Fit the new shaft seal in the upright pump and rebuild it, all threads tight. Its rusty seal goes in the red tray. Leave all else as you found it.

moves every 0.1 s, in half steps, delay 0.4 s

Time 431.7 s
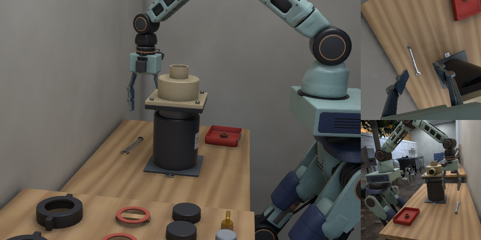C516 R476605642499600500596501471080e542486608

done
